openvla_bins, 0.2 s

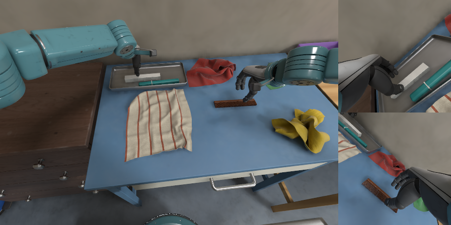R 257 -70 551, -1 57 82, -10 -82 56, 40, tips 15 19 125, 21 74 125, 4 74 125. L -128 -177 644, -1 56 83, 11 82 -55, 32, tips 15 -23 124, 21 -70 126, 4 -70 125. Base. Head -6 54. Camera 1260, 0 -58 -81

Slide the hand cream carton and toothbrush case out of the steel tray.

128 128 128 128 128 128 107 128 128 128 128 128 128 128 128 128 130 130 131 128 128 128 86 128 128 128 128 128 128 128 128 128 128 128 128 128 128
